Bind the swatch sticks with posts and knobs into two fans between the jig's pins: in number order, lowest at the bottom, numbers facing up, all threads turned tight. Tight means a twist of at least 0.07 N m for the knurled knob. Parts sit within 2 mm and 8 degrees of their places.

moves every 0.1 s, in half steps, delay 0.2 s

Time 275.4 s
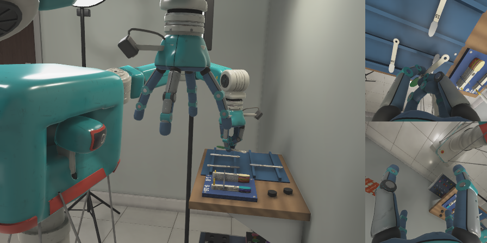C512 R504525371499600500529500596126t500427623i572500623m500572623r428500623e458485315 L543572485500600500571500430000t500488606i510500623m500516578r490500623e507512548

L493498442500596500500e533508462
L493498442500594500500e532504458
L494496444500594500500
L492498444500596500500
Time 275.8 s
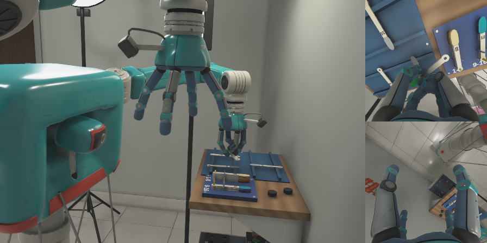C512 R504524371499600500529500596126t500427623i572500623m500572623r428500623e458485315 L542572473500600500508500400000t500488606i510500623m500516578r490500623e514514540

L492496442500596500500
L493496442500596500500
L493496442500596500500
L493498442500596500500
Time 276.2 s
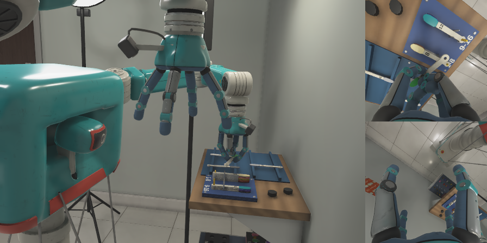C512 R504524371499600500529500596126t500427623i572500623m500572623r428500623e458485315 L540572460500600500441500419000t500489606i510500623m500516578r490500623e521516530

L492498442500594498500e521502448
L492498444500594498500
L493496448500590500500
L495498460500570500500
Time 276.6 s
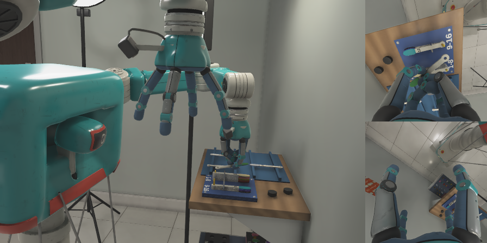C512 R504525371499600500529500596126t500427623i572500623m500572623r428500623e458485315 L539572448500600500403500478000t500488606i510500623m500516578r490500623e525517519

L496498472500546500500
L497496486500522500500
L497496497500508500500
hold
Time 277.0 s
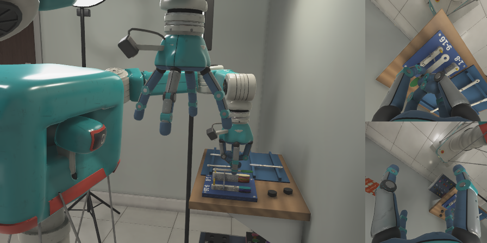C512 R504525371499600500529500596126t500427623i572500623m500572623r428500623e458485315 L538572441500600500401500515000t500488606i510500623m500516578r490500623e527519513

hold
hold
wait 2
L498502500
L496508501
